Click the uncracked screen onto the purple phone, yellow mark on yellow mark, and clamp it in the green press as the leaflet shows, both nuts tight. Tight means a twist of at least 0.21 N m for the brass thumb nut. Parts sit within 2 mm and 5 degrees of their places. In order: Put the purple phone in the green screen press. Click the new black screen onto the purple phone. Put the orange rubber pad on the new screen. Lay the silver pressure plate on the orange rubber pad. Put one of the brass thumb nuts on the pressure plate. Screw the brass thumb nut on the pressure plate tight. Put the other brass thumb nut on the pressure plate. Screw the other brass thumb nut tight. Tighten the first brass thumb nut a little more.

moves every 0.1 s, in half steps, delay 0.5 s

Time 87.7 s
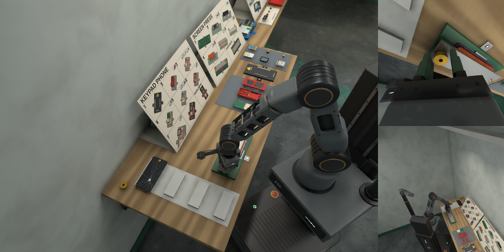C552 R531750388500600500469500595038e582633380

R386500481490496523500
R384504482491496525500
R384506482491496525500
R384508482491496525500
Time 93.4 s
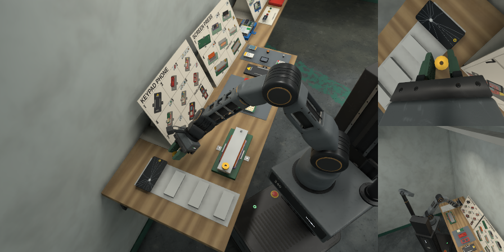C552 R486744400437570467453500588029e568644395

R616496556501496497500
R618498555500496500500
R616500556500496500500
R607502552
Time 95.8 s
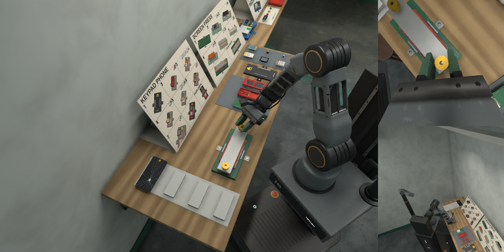C552 R551747431440571463448500585029e597638413

hold
R500502500500500500519
hold
hold
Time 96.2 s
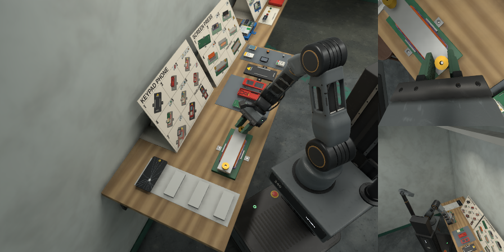C552 R551749431440571463448500585029e597639414

hold
hold
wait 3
R500498500503494496500
R500498500505482493500
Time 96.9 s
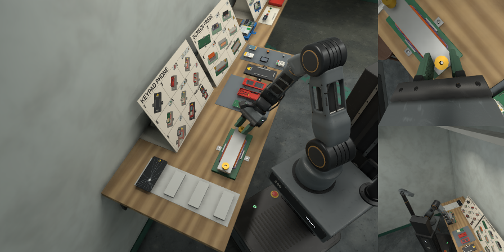C552 R551750431440571463448500585045e597639415

R502500499513464486500
R504502495524446476500
R505502497534432471500
R506504499540426470500
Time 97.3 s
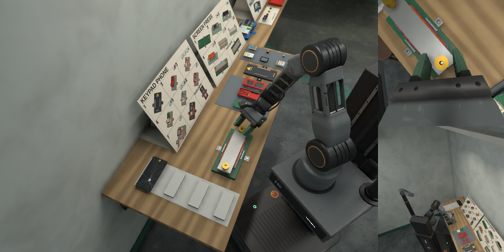C552 R551750431441571462446500584048e597639414

R506504503546420476500
R506504503548416484500
R505504504545412492500
R503504505540408499500
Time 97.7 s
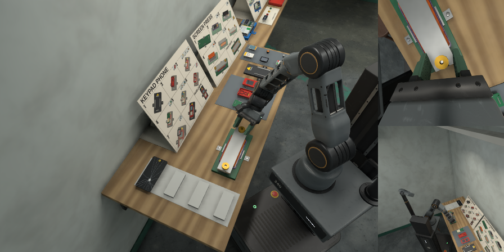C552 R552750431462582458424499566048e594638412

R501504506534406505500
R500502504524402507500
R499500503514400506500
R501500502506400503500
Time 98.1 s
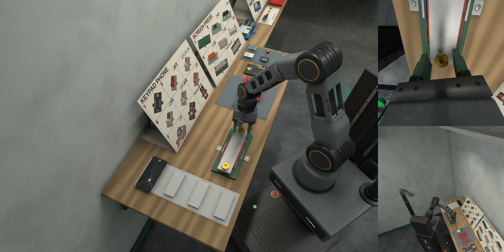C552 R553751431498598480400499504048e589635402

R500502500501398502500
R500502500498398501500
R500500500500398500500
R500500500500398500500
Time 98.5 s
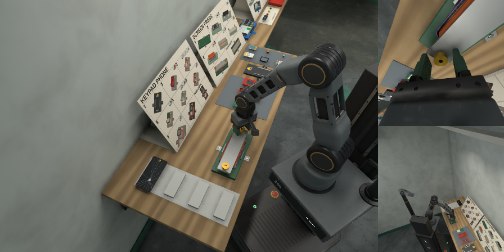C552 R553751432501600499416500445048e589634399

R500500500500396500500
R500502500500398500500
R500502500500398500500
R500500500500396500500
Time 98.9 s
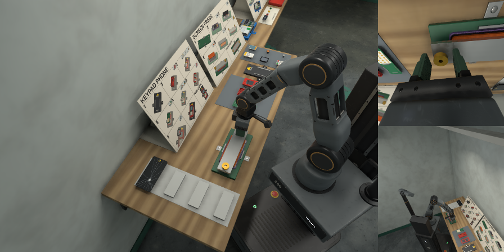C552 R553751433500600500484500401048e590634398

R500500500500396500500
R500500500500398500500
R500502500500402500500
R500502500500410500500
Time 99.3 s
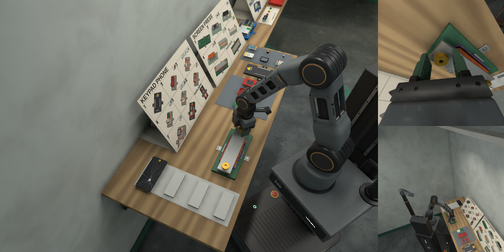C552 R553752433500600500555500416048e590634398

R500500500500428500500
R500500500500450500500
R500500500500470500500
hold
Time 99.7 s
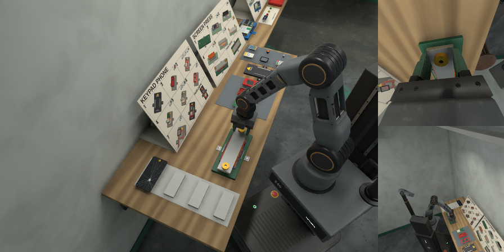C552 R553752433500600500597500475048e589634398

hold
hold
hold
hold
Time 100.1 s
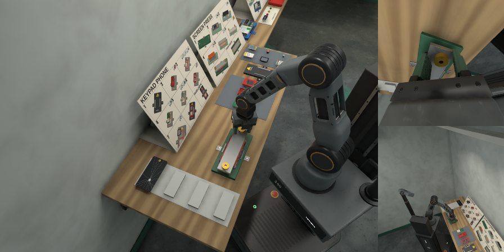C552 R553752433500600500599500513048e589634398

R499500498500500500494
R501500497500500500473
hold
hold
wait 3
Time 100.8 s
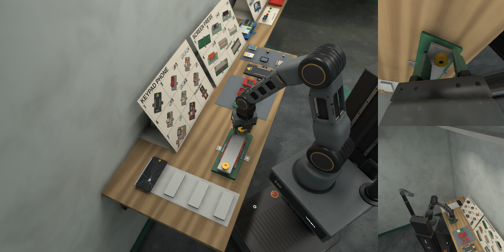C552 R553752432500600500599500516048e589634398

hold
hold
R500502500500498500490
hold
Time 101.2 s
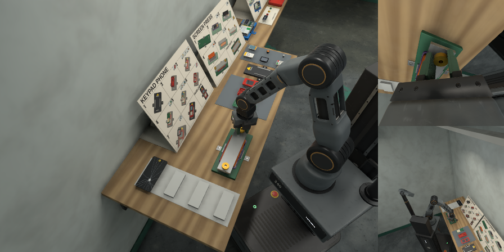C552 R553752432500600500599500515027e589634398

hold
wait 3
R500502500500546500500
R500502500500592500500
R500502500500616500500
